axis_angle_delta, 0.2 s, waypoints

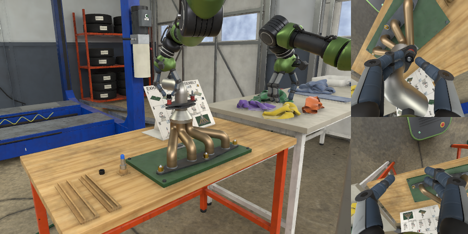R 290 -300 282, 0 1 -100, 18 98 0, 62, tips 0 -40 145, 12 39 146, -12 39 147. L 653 -59 282, -9 -8 -99, 78 61 -12, 24, tips 0 21 145, 12 -20 147, -12 -20 147. Base. Camera -194 572 453, 76 -60 -25, -62 -78 -1

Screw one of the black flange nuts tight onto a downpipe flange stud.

right position: 0.1 0.1 0.0; rotation: 0.08 -0.76 -0.65 0.1; gripper: 6.3; thumb: 0.0 0.0 0.0; index: 0.0 0.0 0.0
left position: 0.0 0.3 0.0; rotation: -0.09 0.06 0.99 38.7; gripper: 2.4; thumb: 0.0 0.0 0.0; index: 0.0 0.0 0.0; middle: 0.0 0.0 -0.1
base: -0.1 0.0 0.0
